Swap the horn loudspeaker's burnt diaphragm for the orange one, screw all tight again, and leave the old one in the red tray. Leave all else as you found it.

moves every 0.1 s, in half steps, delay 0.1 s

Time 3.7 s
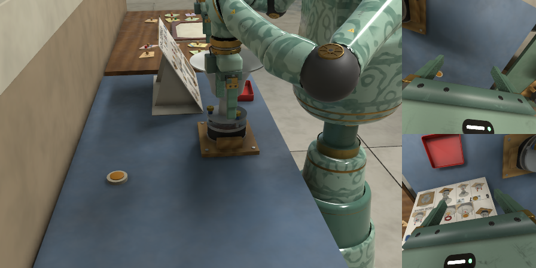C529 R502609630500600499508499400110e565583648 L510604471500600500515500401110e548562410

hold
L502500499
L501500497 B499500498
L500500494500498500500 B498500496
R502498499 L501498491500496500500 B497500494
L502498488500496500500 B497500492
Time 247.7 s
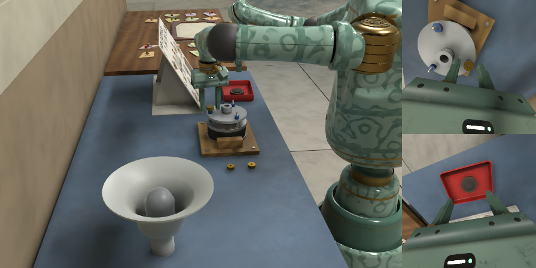C529 R532645652500600500499500400075e603607650 L504646557500600500409501458039e511569488

L502498499500376500500
L502500499500376500500
L500498500499376498500
L500498500499376498500
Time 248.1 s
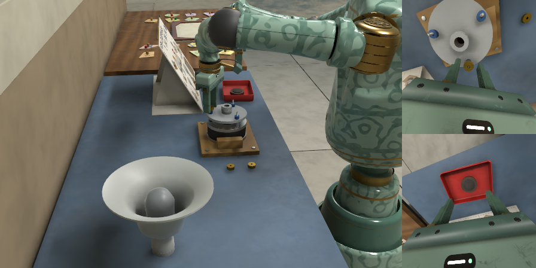C529 R532645652500600500499500400075e603607650 L504646557500600500476500403039e512562490

L500498500499376498500e510462520
L502498499500376500500
L502498499500376500500
L502500499499376498500
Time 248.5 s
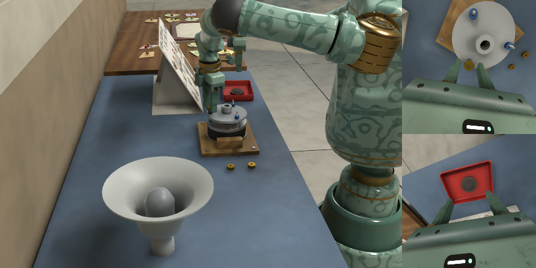C529 R532645652500600500499500400075e603607650 L504646557500600500561500421038e515555494

L500498500499404498462
L500498500500450500500
hold
hold
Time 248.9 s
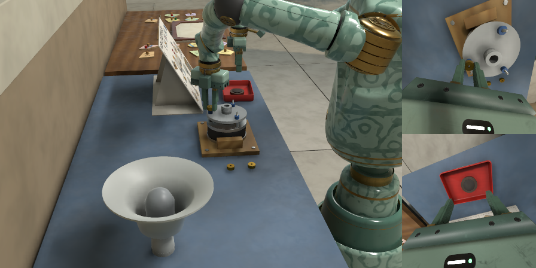C529 R532645652500600500499500400075e603607650 L503646557500600500589500455020e516551497

L500498500500528500500
L500498500501576502500
L502498499501612502500
L502498499501622502500e488532481
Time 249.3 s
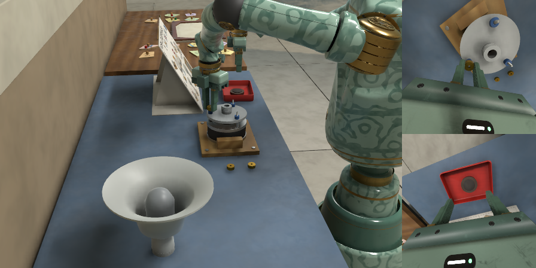C529 R532645652500600500499500400075e603607650 L503646557500600500560500420020e514555494

L502498499503624501500
L502498499503624501500
L502498499500624500500
L501498497500624500500
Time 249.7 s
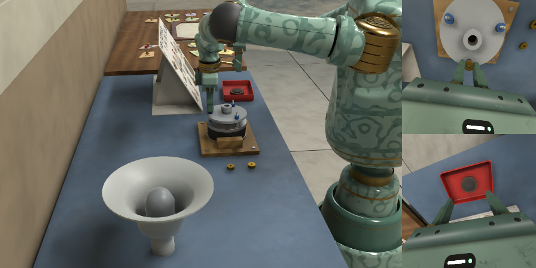C529 R532645652500600500499500400075e603607650 L503646557500600500475500403020e512563490

L501498497502624499500e495528487
L501498497502624499500
L501498497503624501500
L501498497501624502500
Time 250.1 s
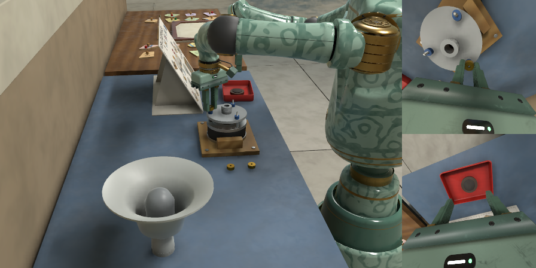C529 R532645652500600500499500400075e603607650 L504646557500600500409500459020e511569488

L501498497501624502500
L501498497500624500500
L501498497500624500500
L501498497501626502500e500522496
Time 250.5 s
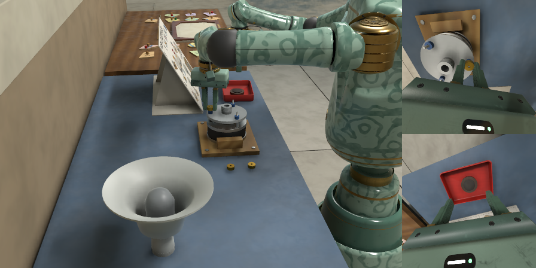C529 R532645652500600500499500400075e603607650 L504646557500600500411501546020e511576486

L499498498501626502500
L499498498501624502500
L499498498501624502500
L499498498501624502500
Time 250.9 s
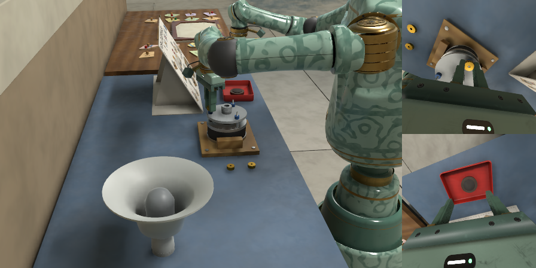C529 R532645652500600500499500400075e603607650 L504646557500600499481501598020e512581486

L499498498503624501500
L499498498503624501500
L499498498503624501500
L500498500501624502500
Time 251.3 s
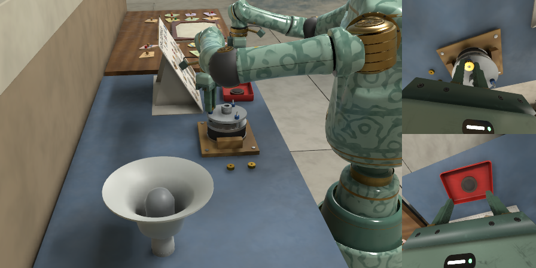C529 R532645652500600500499500400075e603607650 L504646557500600500564500577020e513586485

L500498500501624502500
L500498500502626499500
L500498500502626499500e504518499
L500498500503624501500
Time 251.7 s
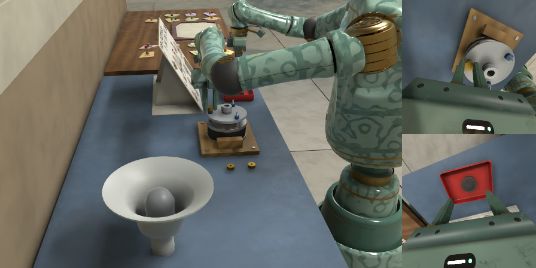C529 R532645652500600500499500400075e603607650 L504646557500600500600500497020e514591485

L500498500501598502500
L500498500500550500500
L502498499500514500500
hold
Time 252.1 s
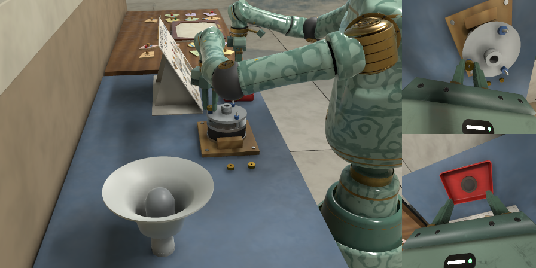C529 R532645652500600500499500400075e603607650 L504646557500600500589500454019e514593485

hold
hold
L502498499500500500519
hold
hold
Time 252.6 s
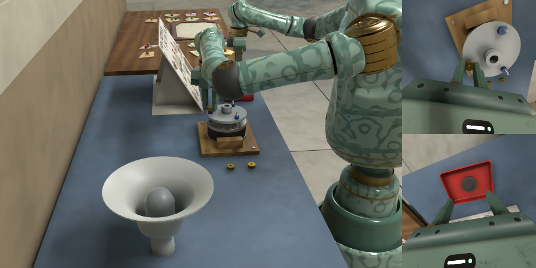C529 R532645652500600500499500400075e603607650 L504646557500600500589500454039e514593485

L500500500
L500500500500492500500
L502500499500450500500
L502498499500404500500
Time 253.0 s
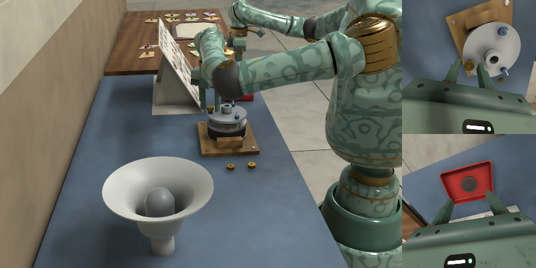C529 R532645652500600500499500400075e603607650 L504646557500600500594500467038e514593485

L500498500500380500500
L500498500500376500500
L500498500500376500500
L502498499500376500500
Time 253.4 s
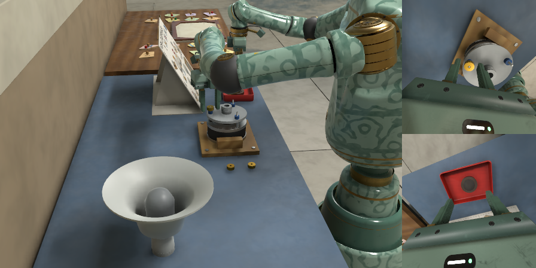C529 R532645652500600500499500400075e603607650 L504646557500600500586500551038e513588485

L502500499500376500500
L501500497500376500500
L501498497499376498500
L499498498499376498500
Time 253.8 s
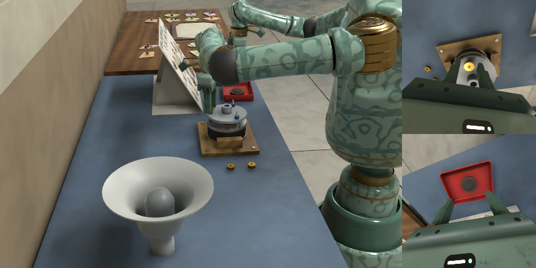C529 R532645652500600500499500400075e603607650 L504646557500600500513500599038e512583485

L500498500499376498500
L500498500500376500500
L502498499500374500500
L502500499499374498500
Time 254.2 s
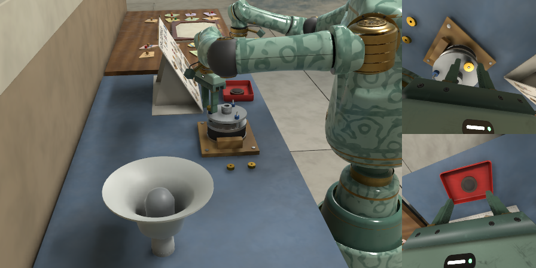C529 R532645652500600500499500400075e603607650 L504646557500600500431500572038e511578485

L502498499499376498500e499466509
L500498500499376498500
L502498499500376500500
L502500499500376500500
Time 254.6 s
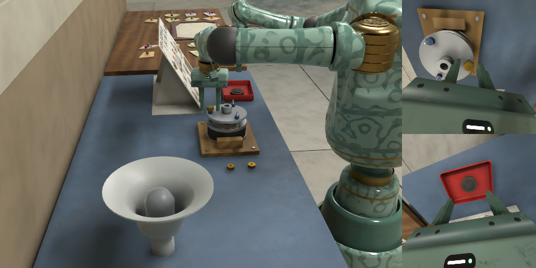C529 R532645652500600500499500400075e603607650 L504646557500600500400500491038e511571487

L502498499499376498500
L500498500499376498500
L500498500499376498500
L502498499499376498500
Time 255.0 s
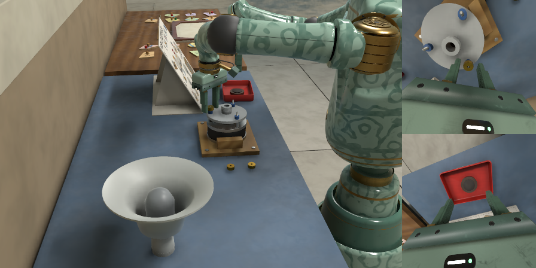C529 R532645652500600500499500400075e603607650 L504646557500600500445500416038e512565489

L500498500500376500500e507464517
L502500499500376500500
L502498499500376500500
L502498499499376498500
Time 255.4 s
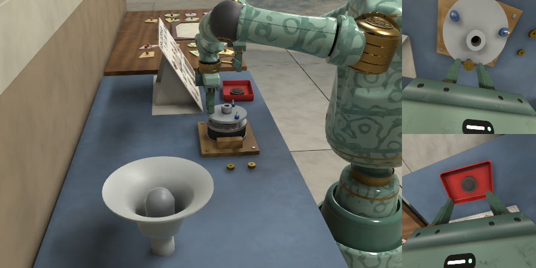C529 R532645652500600500499500400075e603607650 L504647557500600500531500405038e513558492

L500498500499376498500e514462525
L500498500500384500462
L500498500500426500500
L502500499500472500500
